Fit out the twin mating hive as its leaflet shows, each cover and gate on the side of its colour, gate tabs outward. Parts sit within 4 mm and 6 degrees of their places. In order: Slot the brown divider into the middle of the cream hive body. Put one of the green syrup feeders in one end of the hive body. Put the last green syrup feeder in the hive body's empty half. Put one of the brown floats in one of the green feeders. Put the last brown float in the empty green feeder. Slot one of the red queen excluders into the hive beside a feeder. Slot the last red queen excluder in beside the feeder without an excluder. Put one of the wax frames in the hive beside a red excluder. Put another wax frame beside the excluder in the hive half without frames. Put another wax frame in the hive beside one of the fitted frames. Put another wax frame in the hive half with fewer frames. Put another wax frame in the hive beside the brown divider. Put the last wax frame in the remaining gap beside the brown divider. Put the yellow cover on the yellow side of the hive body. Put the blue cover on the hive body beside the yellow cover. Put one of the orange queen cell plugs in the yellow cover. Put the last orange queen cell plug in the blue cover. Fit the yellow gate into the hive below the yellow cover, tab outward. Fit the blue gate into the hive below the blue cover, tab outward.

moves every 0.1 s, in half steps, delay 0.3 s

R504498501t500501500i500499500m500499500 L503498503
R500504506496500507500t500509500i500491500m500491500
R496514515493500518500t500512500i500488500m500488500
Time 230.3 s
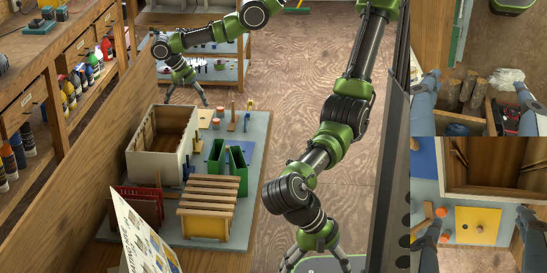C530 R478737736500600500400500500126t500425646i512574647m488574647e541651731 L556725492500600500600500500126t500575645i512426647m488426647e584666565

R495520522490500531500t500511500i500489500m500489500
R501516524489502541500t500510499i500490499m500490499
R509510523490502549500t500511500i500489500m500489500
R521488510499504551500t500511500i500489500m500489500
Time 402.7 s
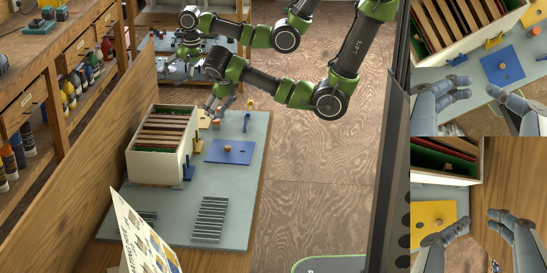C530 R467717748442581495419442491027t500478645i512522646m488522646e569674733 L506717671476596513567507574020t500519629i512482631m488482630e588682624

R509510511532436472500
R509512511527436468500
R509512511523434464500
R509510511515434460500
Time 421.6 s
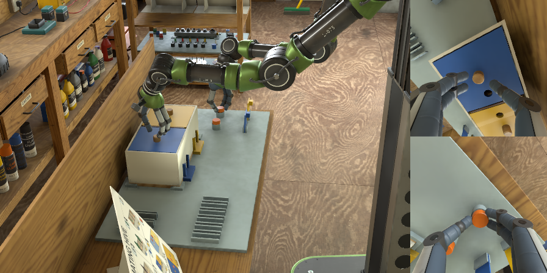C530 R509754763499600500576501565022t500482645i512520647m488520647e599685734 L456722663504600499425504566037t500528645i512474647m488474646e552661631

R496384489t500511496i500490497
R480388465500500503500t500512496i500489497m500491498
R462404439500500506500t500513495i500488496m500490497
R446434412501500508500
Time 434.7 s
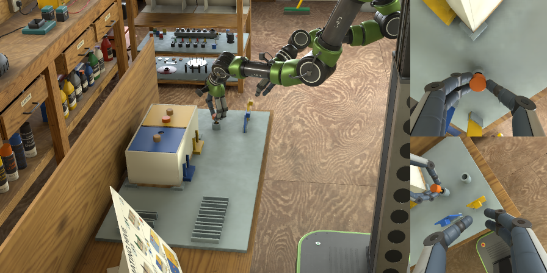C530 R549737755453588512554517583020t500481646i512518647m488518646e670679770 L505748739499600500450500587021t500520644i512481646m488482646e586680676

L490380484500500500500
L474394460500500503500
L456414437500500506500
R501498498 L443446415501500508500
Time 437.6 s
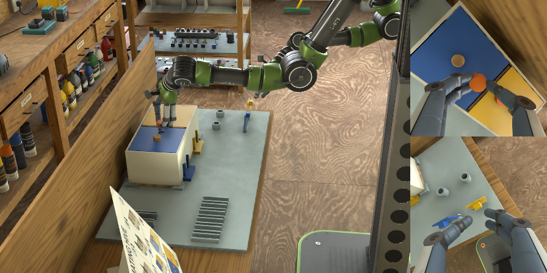C530 R547741755453588512553517583021t500481646i512518647m488519646e667680769 L460724675475597503452485586021t500520644i512481646m488482646e569675658

R492520504 L505508497498500499500
L508504499498500496500
L509502502498500493500
L505500507498500487500
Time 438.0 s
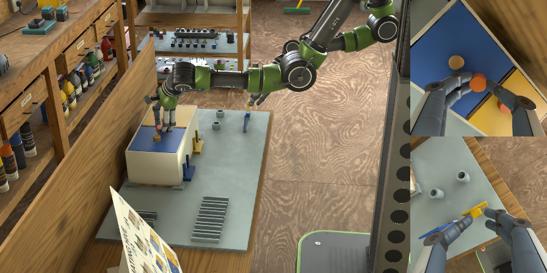C530 R543749756453588512553516583021t500481646i512518647m488519646e662682768 L460728675475597503451485586021t500520644i512481646m488482646e569675658

L499502507497500479500
L493504505495500472500
L492506501496500471500
L493504499495500475500i500511496m500507498
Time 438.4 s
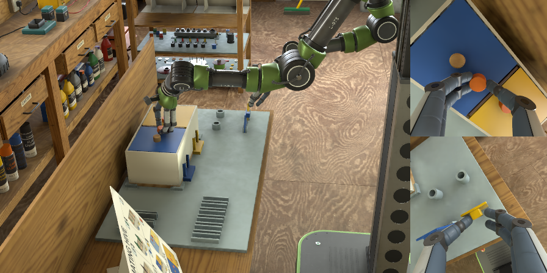C530 R543749757453587513553516583021t500481646i512518647m488519646e662682768 L460728675482598502451490586021t500520644i512482646m488482646e565673658

L496502499497500485500
hold
hold
hold
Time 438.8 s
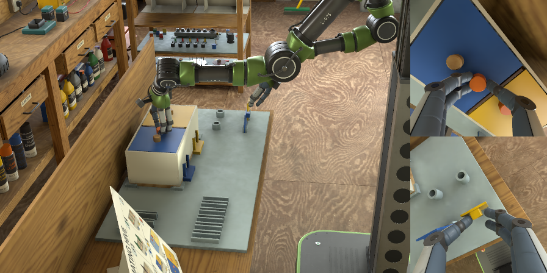C530 R543749757453587512553516583021t500481646i512518647m488519646e662682768 L459729676498600499450500586021t500520644i512482646m488482646e555666659

R501500498t500505500i500496500m500496500 Lt500491497i500509497m500506498
R500500497501500498500i500495500m500495500 Lt500497499i500503499m500502499
Rt500505500i500495500 Lt500501500i500499500m500499500
R498500499t500502500i500495500m500495500 Lt500502500i500498500m500498500
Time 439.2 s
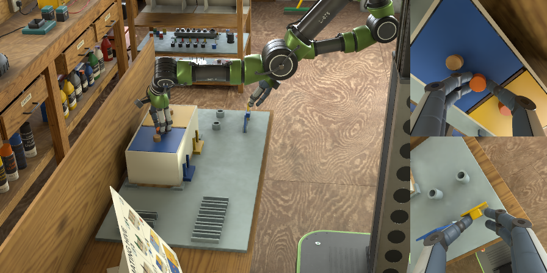C530 R543749757453587512553516583019t500482646i512518647m488518646e662682768 L459729676499600499450500586021t500520644i512482646m488482646e555665659

Rt500505498i500496498m500497499 L503490500t500503500i500496500m500496500
Rt500511495i500492496m500494497 L503480500i500497500m500497500
Rt500514493i500489495m500492496 L502468501
R503496500t500513494 L503460500i500498500m500497500
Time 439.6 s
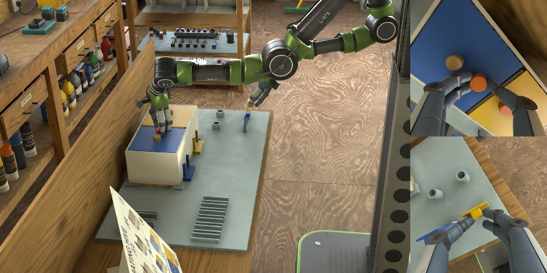C530 R542749756454588513553516583011t500485646i512515647m488512646e661682768 L459729675499600499450500586026t500523644i512480646m488480646e555665659

R503480500t500511495i500487495 L502454501t500501501i500498501m500497501
R500464494i500485495 L503454500t500502501i500498501
R478456473499500502500 L503460500
R454460446496500505500 L503468500i500499500m500499500
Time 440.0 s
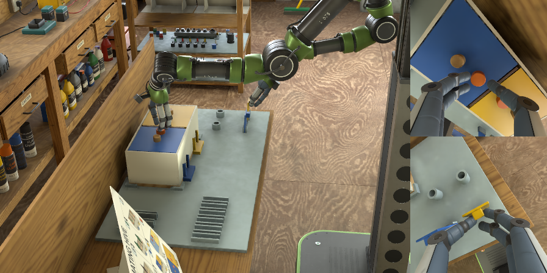C530 R542748756454588513553515583005t500489644i512516647m488505643e662682768 L459723675498600499450500586030t500524644i512477646m488477646e555666659

R431468423493500505500
R420474409490500505500 L500492500
R414476403490502505500t500509497i500483494m500499500
R415474402490502505500
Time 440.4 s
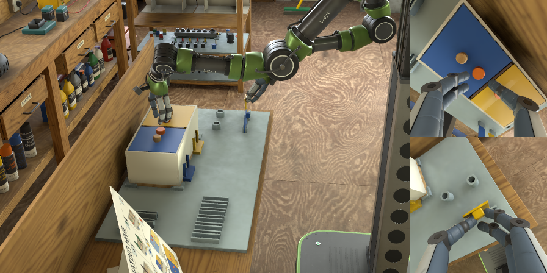C530 R536741749452587512553518583004t500489643i512517647m488505643e656683771 L459717675498600499450500586033t500526645i512475647m488475646e555666659

R415474402489500507500
R418474402489500507500
R418476402489500507500
R417474403490502505500
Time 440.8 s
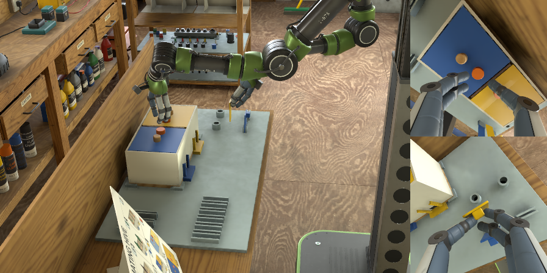C530 R520737731450586507553524581004t500489644i512516647m488504643e639686769 L459717675499600499450500586033t500526645i512475647m488475646e555666659

R417476406490502505500
R422476413492500506500
R439480427493500505500
R456484447495500503500t500508497i500483493
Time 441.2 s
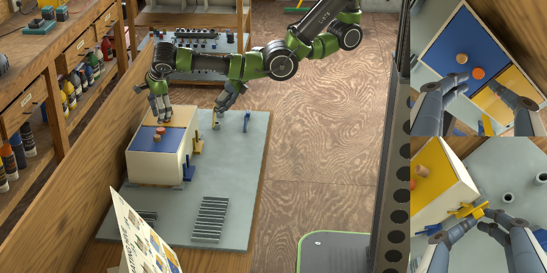C530 R505733714447585503553530579004t500489644i512516647m488504643e622686762 L459717675499600499450500586033t500526645i512475647m488475646e555666659

R476490469
hold
R501498498499500502500
Rt500508497m500501500
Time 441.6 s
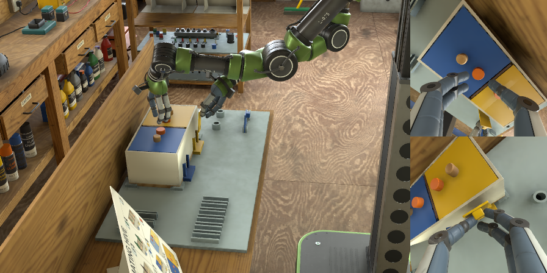C530 R495730702446584500553534578004t500489644i512516647m488504643e612683756 L459717675499600499450500586033t500526645i512475647m488475646e555666659

hold
hold
hold
R503498503 L503498503
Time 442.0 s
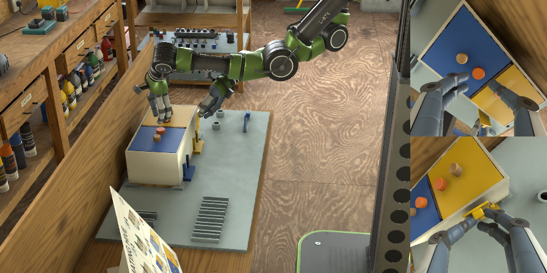C530 R495730702445584500553534578004t500489644i512516647m488504643e612683756 L459717675499600499450500586033t500526645i512475647m488475646e555666659

R502498504
hold
R503498503
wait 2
R492502504502500501500
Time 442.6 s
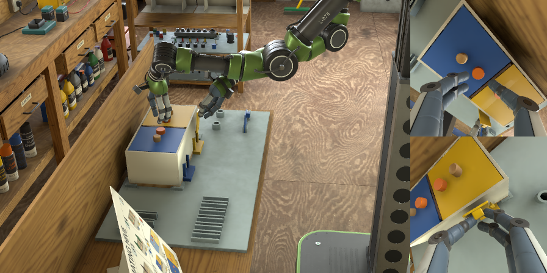C530 R495730702445584500553534578005t500489644i512516647m488505643e612683756 L459717675499600499450500586033t500526645i512475647m488475646e555666659

R480508504502500504500
R480514504
R490520505502502501500
R499514510500504500500
R504506511501508498500
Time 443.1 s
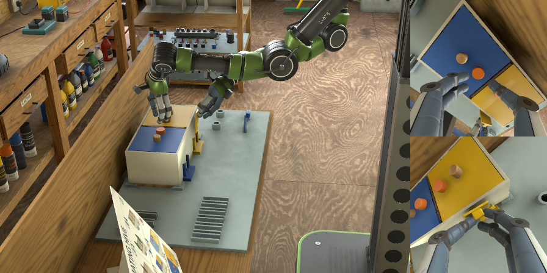C530 R493732703444583501552535578005t500489644i512516647m488505643e610683755 L459717675499600499450500586033t500526645i512475647m488475646e555666659

R505502507507510498500
R503500497514510496500
R501504490520508496500i500482492m500499500
R499506486522504495500
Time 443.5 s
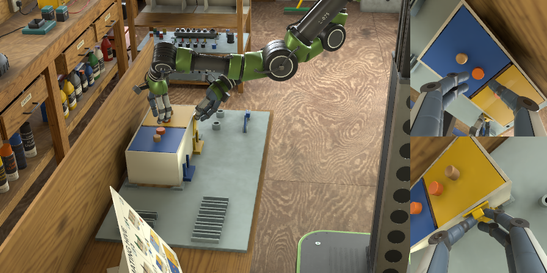C530 R492734704445583503555534577005t500489644i512516647m488505643e609683755 L459717675499600499450500586033t500526645i512475647m488475646e555666659

R498510487519500493500
R496514489516494490500
R496520492512494489500
R498526493509496489500
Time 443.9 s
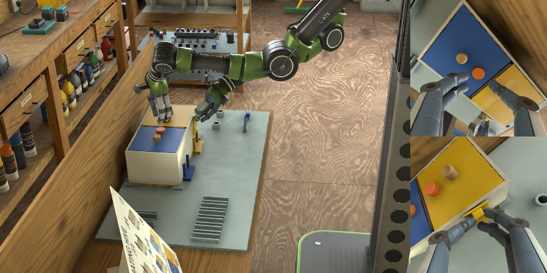C530 R491735702447584515558523578004t500489644i512516647m488504643e605681751 L459717675499600499450500586033t500526645i512475647m488475646e555666659

R501532496t500507498
R501536498
R503532500
R504526501500498500500
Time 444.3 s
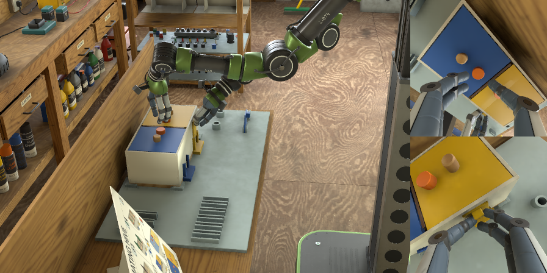C530 R491739701452585519557514581004t500489644i512516647m488504643e601679748 L459717675499600499450500586033t500526645i512475647m488475646e555666659

R503514503i500484493m500501501
hold
hold
Rt500507497i500485493m500501500
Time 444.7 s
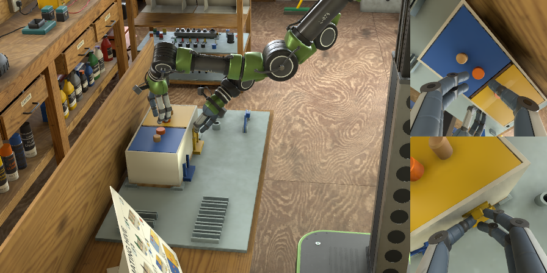C530 R491745700452586520557513581005t500488645i512515647m488504643e600678747 L459717675499600499450500586033t500526645i512475647m488475646e555666659

Rt500507498i500485494
Rt500505498i500489496 Lt500496500i500505500m500504500
Rt500502500i500496499 Lm500505500
Rt500499500i500501500 Lt500496500i500505500
Rt500498500i500502500m500502500 Lt500499500i500501500m500501500
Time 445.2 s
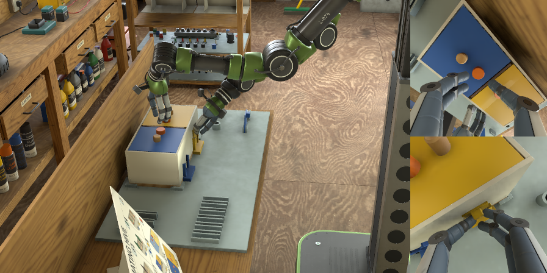C530 R491745701452586519557513581006t500487645i512515647m488505643e600678747 L459717675499600499450500586032t500525645i512476647m488476646e555666659

R504496501t500497499i500503499m500504500 Lt500495499i500504499m500503499
R517486499t500496500i500504500m500505501 Lt500498500i500501500m500502500
R531472500t500496500i500503500 L506498505t500496499i500504499m500503499
R537450521i500501500m500505501 L522500514500502503500t500500501i500500501m500501501
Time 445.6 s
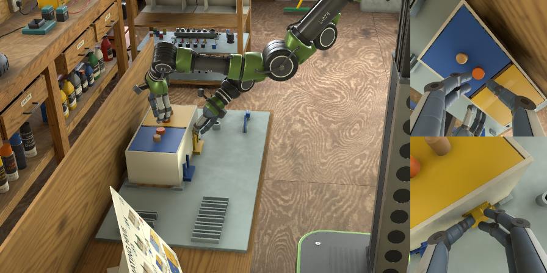C530 R491745701452586519557513581010t500485645i512518647m488507643e600678747 L459717675499600499450500586024t500521645i512480647m488480646e555666659

R531428547t500498500i500498500m500506502 L545506528498504506500t500497499i500503499m500502499
R520412575i500498500m500506502 L573512546498508512500t500501501i500499501m500500501
R513406590m500505502 L594518562498508514500i500499500
R509404597 L608522571499510517500
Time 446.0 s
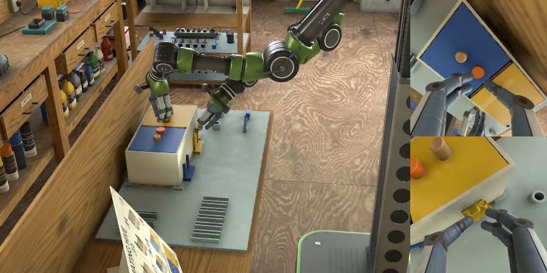C530 R495738703452586519557513581018t500481645i512520647m488513645e607681751 L462718677497600499451499587019t500518645i512482647m488482646e559668660

R507402597m500502501 L612524572499510517500
R506404595m500502500 L614524570499510517500
R504410588 L614524570499510517500
R506426573m500501500 L615524571499510517500
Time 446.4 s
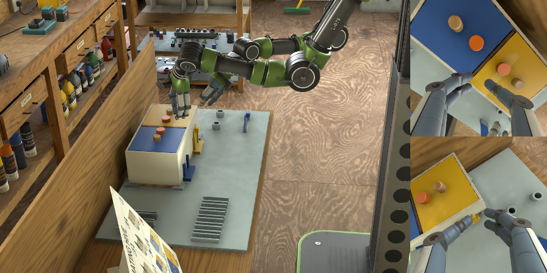C530 R497721720452586519556514581020t500481645i512518647m488517646e613684758 L479721689487599498456496590020t500519646i512482647m488482647e579679663

R504444554 L615524571499512517500
R504468529 L615524571501512517500
R502486513 L614524570501510517500
L614524570501510517500
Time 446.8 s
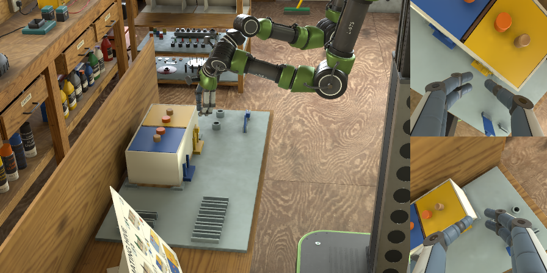C530 R498707733452586519556514581021t500481645i512518647m488518646e615684761 L498726702477597498462493592020t500519646i512482647m488482647e600685662

L614524570501510517500
L614524570503512518500
L614526570503512518500
R502498501 L612524569503510518500
